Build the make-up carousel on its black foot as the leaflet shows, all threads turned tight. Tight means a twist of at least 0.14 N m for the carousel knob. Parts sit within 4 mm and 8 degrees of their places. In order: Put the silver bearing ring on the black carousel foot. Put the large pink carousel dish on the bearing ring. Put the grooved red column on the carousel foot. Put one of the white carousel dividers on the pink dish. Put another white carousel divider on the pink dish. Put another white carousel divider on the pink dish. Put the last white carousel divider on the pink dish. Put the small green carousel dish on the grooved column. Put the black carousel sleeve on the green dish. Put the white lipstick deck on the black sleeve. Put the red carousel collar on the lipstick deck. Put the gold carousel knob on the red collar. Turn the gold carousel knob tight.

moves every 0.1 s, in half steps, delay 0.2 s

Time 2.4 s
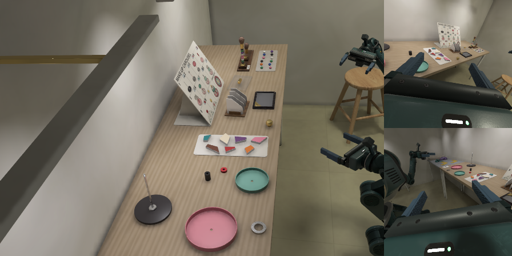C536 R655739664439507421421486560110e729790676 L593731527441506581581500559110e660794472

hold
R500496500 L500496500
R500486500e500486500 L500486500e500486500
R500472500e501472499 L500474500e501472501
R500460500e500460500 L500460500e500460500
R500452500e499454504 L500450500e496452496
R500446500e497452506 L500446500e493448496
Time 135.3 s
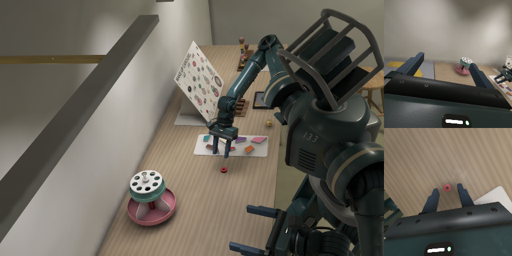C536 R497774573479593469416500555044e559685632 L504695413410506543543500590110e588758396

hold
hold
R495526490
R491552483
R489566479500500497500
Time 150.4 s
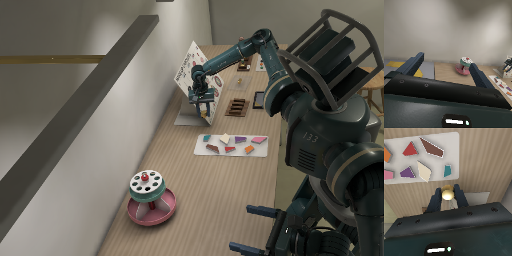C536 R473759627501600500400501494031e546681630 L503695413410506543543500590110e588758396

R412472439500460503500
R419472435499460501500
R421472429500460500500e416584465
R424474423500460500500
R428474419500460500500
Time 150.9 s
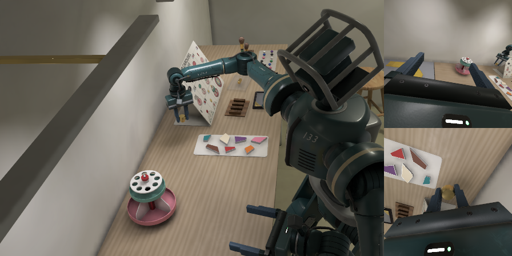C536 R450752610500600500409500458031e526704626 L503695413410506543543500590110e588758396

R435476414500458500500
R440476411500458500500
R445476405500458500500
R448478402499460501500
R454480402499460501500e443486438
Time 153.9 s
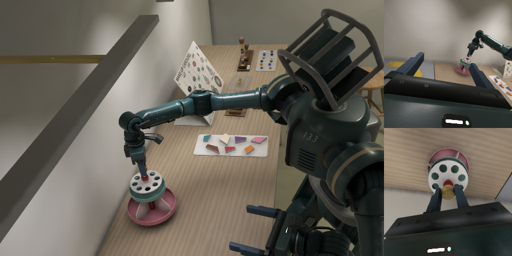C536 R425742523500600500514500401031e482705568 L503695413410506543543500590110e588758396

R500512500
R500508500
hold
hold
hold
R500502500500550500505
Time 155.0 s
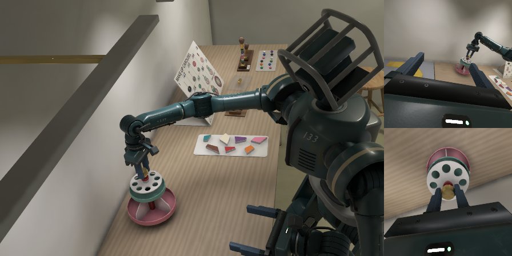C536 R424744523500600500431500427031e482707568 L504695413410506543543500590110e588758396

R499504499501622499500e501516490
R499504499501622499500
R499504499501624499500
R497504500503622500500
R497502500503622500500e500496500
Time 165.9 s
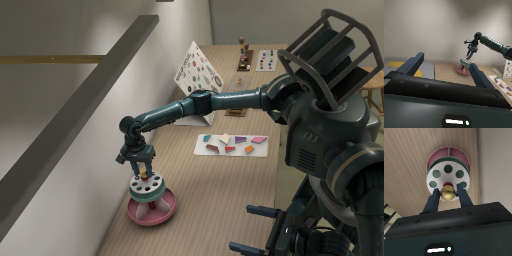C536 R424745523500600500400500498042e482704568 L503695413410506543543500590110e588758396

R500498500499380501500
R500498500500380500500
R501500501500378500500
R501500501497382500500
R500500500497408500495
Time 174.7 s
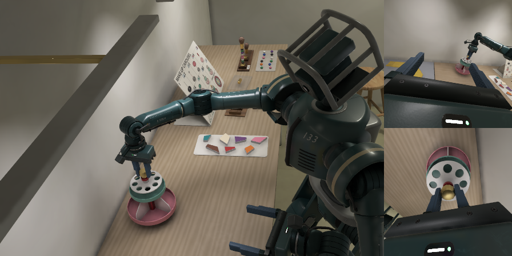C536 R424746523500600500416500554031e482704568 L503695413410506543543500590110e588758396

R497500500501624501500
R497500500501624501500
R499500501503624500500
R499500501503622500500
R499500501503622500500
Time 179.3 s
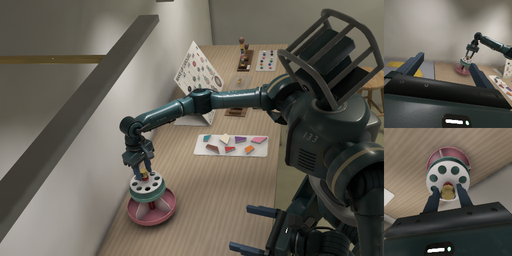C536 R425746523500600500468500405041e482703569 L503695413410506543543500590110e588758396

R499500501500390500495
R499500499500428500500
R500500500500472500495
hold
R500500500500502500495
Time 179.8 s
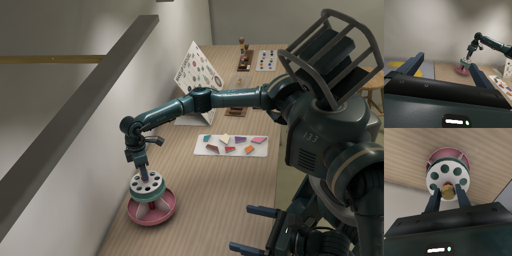C536 R424746523500600500531500405033e482702570 L503695413410506543543500590110e588758396

hold
R500500500500500500495
hold
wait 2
R500500500500550500500
R500500500500600500500
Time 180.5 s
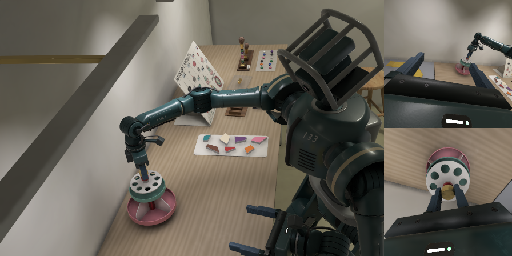C536 R424746523500600500528500404031e482702570 L503695413410506543543500590110e588758396

R500500500500622500500
R499500499501622499500
R499500499503622500500
R499500499503624500500
R499500499503624500500
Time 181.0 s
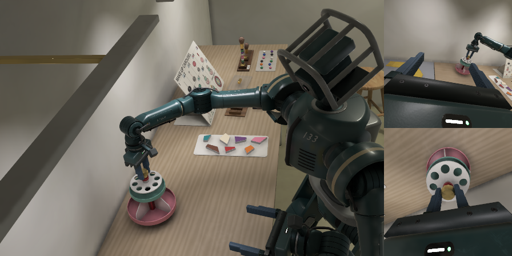C536 R424746523500600500436500424031e482703569 L504695413410506543543500590110e588758396

R499500499501624499500
R499500499501624499500
R499500499503622500500e501514493
R497500500503622500500
R497500500501624499500
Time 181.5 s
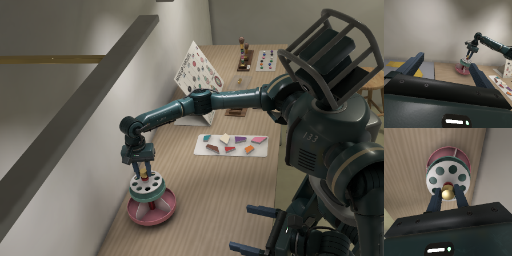C536 R424746523500600500403500524031e482704569 L504695413410506543543500590110e588758397

R497500500500624500500
R497502500500624500500
R497502500503622500500
R499502501503624500500
R499502501503622500500
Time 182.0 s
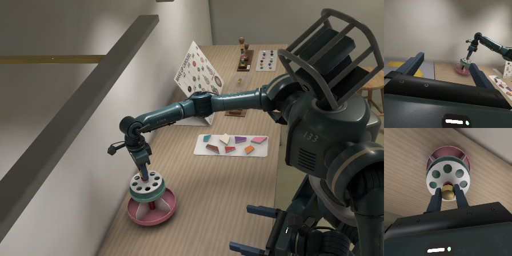C536 R424746523500600500480500598031e482706568 L504695413410506543543500590110e588758397

R499502501503622500500
R499502501503624500500
R499502501503620500500
R499502501503598500500
R499500501501578499500
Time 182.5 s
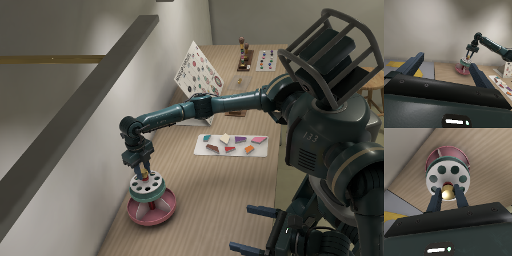C536 R424746523500600500584500555031e482708567 L504695413410506543543500590110e588758397

R499500501501570499500
R501500501501570499500
R501500501503568500500
R500500500501562499500
R500500500500542500500
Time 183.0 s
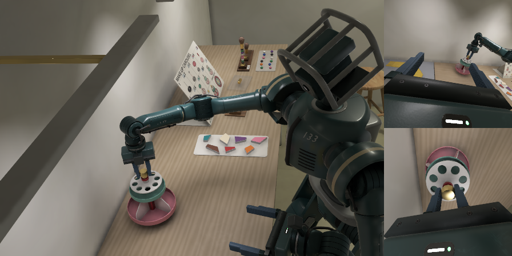C536 R424746523500600500600500495031e482710567 L503695413410506543543500590110e588758397

R499500501500518500500
hold
hold
R500500500500518500500
R500500500500536500500
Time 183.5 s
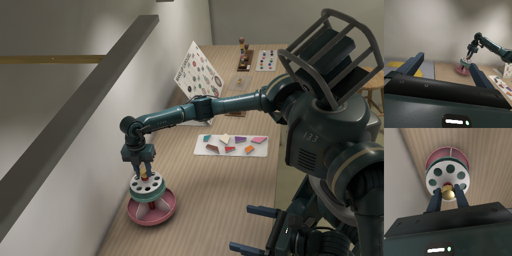C536 R424746523500600500598500482031e482710567 L504695413410506543543500590110e588758397

R500500500501544499500
R500500500501542499500
R500500500500526500500
hold
R500502500500502500500
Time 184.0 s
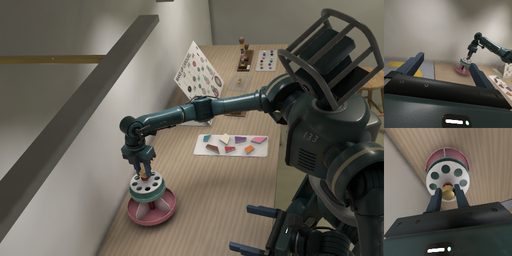C536 R424746523500600500588500453031e482711567 L503695413410506543543500590110e588758397

hold
hold
R500502500500500500517
hold
hold
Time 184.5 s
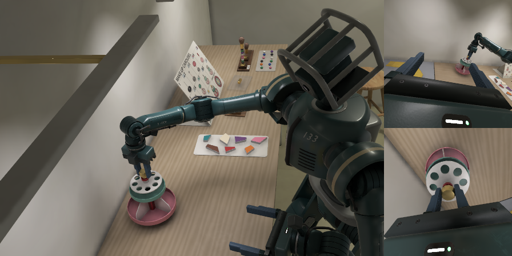C536 R424746523500600500588500453037e482711567 L503695413410506543543500590110e588758397

hold
R500498500
hold
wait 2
R500472500
R503446506500496503500
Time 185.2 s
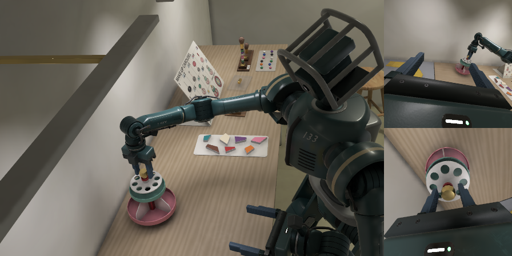C536 R424746523500600500588500453048e483711567 L503695413410506543543500590110e588758397

R523444531501484511500
R546458560501472520500
R561476579504462525500e541506628
R567488584506458527500
R568498583508458526500
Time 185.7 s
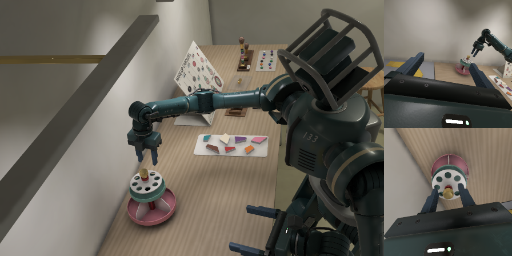C536 R432735534487599500594512469048e487709584 L503695413410506543543500590110e588758397

R565500580510460525500
R555500568508466521500
R541500550505476515500
R523500526502488507500
hold
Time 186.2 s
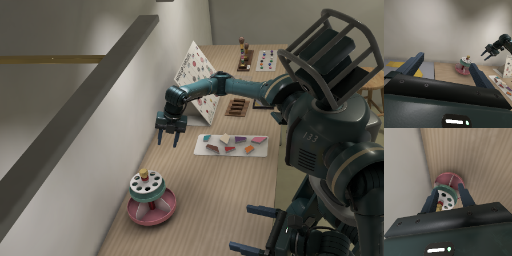C536 R448734552467594500594533501048e505708611 L504695413410506543543500590110e588758396

hold
hold
R500500500500500500500
hold
hold
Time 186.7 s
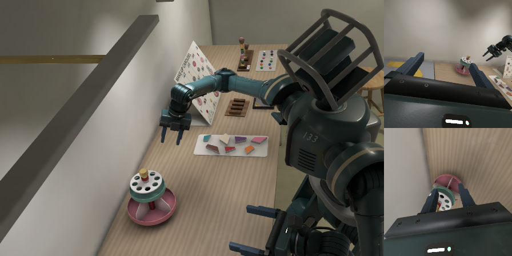C536 R449734553466594499594534503048e506708612 L503695413410506543543500590110e588758396

hold
hold
hold
hold
hold
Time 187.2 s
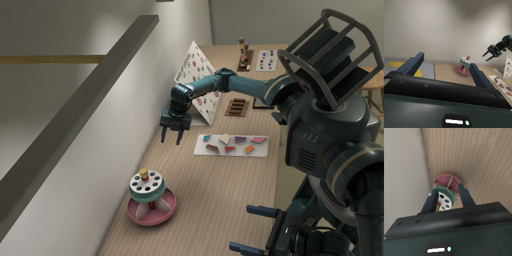C536 R449734553466594499594534503048e506708612 L503695413410506543543500590110e588758396

done
